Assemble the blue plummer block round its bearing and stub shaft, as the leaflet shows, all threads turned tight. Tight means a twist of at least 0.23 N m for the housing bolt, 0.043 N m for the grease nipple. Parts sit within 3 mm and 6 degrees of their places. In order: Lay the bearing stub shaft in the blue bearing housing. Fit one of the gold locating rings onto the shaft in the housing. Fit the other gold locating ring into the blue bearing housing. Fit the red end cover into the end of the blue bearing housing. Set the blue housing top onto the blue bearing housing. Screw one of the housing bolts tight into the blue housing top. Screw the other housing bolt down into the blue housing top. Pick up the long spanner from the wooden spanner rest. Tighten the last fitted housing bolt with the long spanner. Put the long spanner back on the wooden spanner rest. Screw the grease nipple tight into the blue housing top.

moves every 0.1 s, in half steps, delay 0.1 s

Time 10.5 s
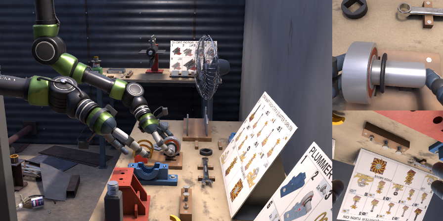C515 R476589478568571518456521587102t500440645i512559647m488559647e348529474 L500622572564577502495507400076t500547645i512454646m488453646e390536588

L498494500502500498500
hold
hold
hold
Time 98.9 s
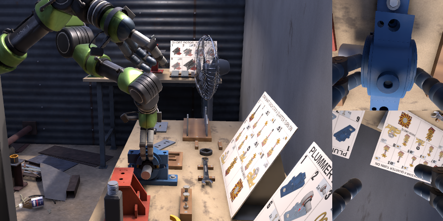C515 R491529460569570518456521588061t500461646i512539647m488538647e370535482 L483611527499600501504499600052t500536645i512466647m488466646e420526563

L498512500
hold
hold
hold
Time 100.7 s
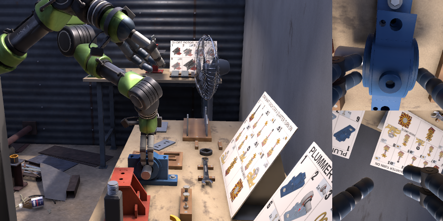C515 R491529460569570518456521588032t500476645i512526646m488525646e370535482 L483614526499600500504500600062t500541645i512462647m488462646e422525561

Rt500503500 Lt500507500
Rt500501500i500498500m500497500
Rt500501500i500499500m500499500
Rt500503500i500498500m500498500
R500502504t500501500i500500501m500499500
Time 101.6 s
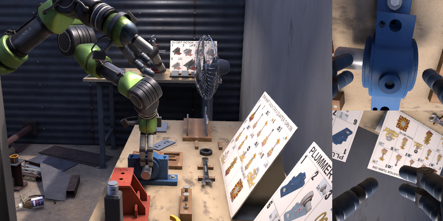C515 R492534462566573519454520586025t500480645i512522646m488521647e371535482 L483614527499600501504499600080t500550645i512453646m488452646e422525561

R532628556488482533500 L486434523490486495500
R535636560488480533500 L471436546479468492500
R535636562486480533500 L450456578467446488500
R535638562486480533500 L434474603457426487500
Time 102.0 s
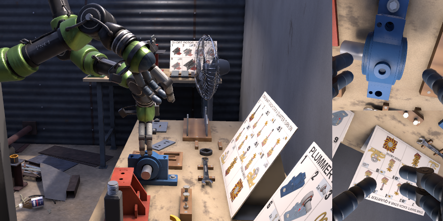C515 R497554470551584520443516580026t500478645i512522646m488521647e375536480 L481605530502600495496505600080t500550645i512453646m488452646e416529567

R535638562484480533500 L421488622453414486500
R535638560484480533500 L414494629455406487500
R535638560482480531500 L412496631461402489500
R534638558482480531500 L410496629467400490500
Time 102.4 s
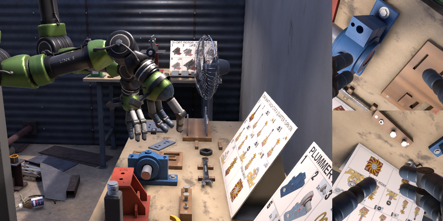C515 R502576479533593517432511573026t500478645i512522646m488521647e385536480 L470603547517595475455530584080t500550645i512452646m488452646e396536586

R536638557480480530500 L411498627471400484500
R536640557480480530500 L409498625474400478500
R534640558480480530500 L409500623477400468500
R532636556480480530500 L409498621481400463500
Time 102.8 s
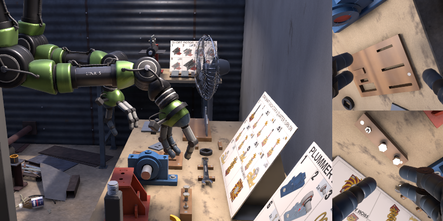C515 R508598488515598510424506564026t500478645i512522646m488521647e399534482 L457603567538589475423546545080t500550645i512452646m488452646e370534596

R526618546482482525500 L413498617487402459500
R519594537485486519500 L418498611493408460500
R510560523 L433498589497424466500
L449498566500442474500
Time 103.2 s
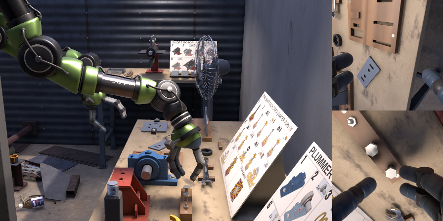C515 R512616495501600501418501557026t500478645i512522646m488521647e417529487 L445603586563577496423564500080t500550645i512452646m488452646e343524593

L469498538501464482500
hold
hold
hold
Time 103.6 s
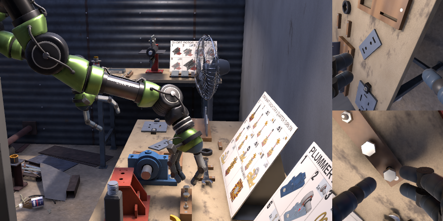C515 R513618496500600500417500556026t500478645i512522646m488521647e421527488 L440603592570571509431571485080t500550645i512452646m488452646e334518589

hold
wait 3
R498498498
R498498496 L498500498
hold
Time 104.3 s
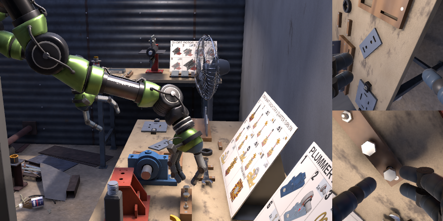C515 R513618496500600500417500556026t500478645i512522646m488521647e421527488 L440603593570571510431571485080t500550645i512452646m488452646e333517590

hold
hold
hold
R496510502500498500500
R496522504500496500500
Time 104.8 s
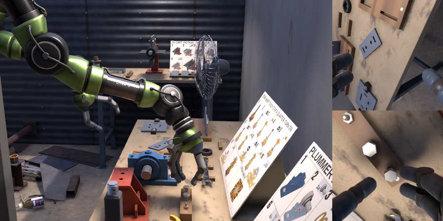C515 R513618495500600500417500556026t500478645i512522646m488521647e421527488 L440603592570571510431571485080t500550645i512452646m488452646e333517590

R496532504
R496530502
R496522502
R496512500
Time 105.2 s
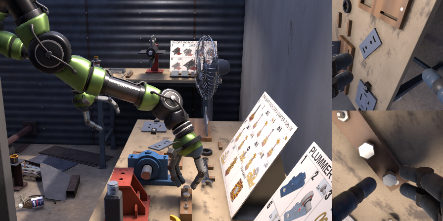C515 R512622496500600500416500555026t500478645i512522646m488521647e423526489 L440603592570571510431571485080t500550645i512452646m488452646e333517590

R498504500500500500500
hold
hold
hold
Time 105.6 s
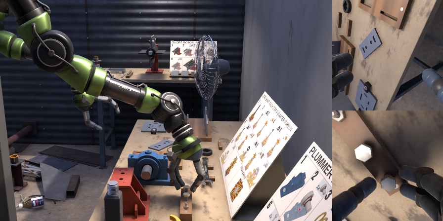C515 R512624496500600500416500554026t500478645i512522646m488521647e424526489 L440603592570571510431571485080t500550645i512452646m488452646e333517590

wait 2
Rt500504500i500495500m500495500
hold
Rm500495500
Rt500504500i500495500m500495500
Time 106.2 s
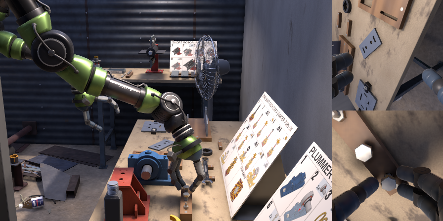C515 R512624496500600500416500554019t500481645i512518646m488517647e424526489 L440603592570571510431571485080t500550645i512452646m488452646e333517590

Rt500504500i500495500m500495500
Rt500504500m500495500
Rt500504500i500495500m500495500
Rt500499500i500495500m500495500
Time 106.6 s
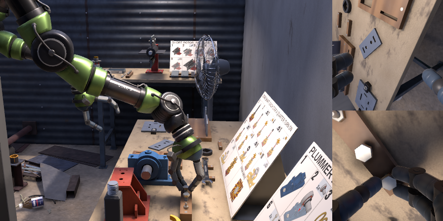C515 R512624496500600500416500554011t500485645i512513647m488512647e424526489 L440603592570571510431571485080t500550645i512452646m488452646e333517590

Ri500495500m500494500
Ri500500499m500494500
Rt500502499i500499499m500498499
Rt500506498i500497499m500498498
